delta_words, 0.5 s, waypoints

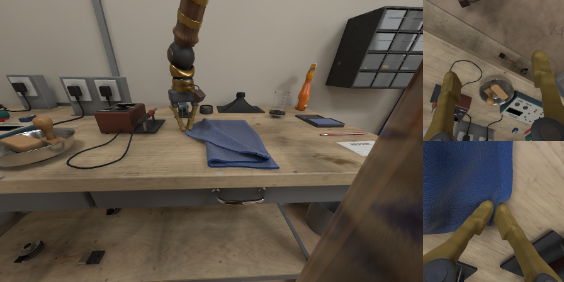R -86 176 454, -1 100 1, -91 -1 -43, 3. L -279 -45 107, 0 100 0, -67 0 -74, 100. Camera 192, 1 45 89, 100 -1 0

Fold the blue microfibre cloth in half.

R right 18 up 42 away 8 tipnear 1 tipright 1 close 3 L away 1
